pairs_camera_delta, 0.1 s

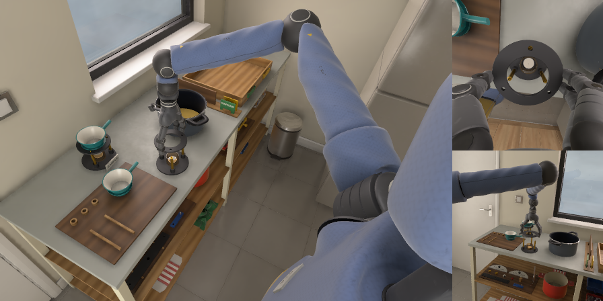R -233 -48 1148, -10 69 71, 36 -64 68, 129, tips 0 -77 177, 15 74 179, -15 74 179. Base. Camera 1825, 8 -69 -72

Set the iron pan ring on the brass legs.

position x=+0 y=-1 z=+2 rotation rx=+0.5 ry=-0.2 rz=-0.5 grip=-15 thumb thumb_x=+0 thumb_y=+32 thumb_z=+2 index index_x=+0 index_y=-26 index_z=+2 middle middle_x=+0 middle_y=-26 middle_z=+2 | base forward=+0 left=+0 turn_left=+0.0
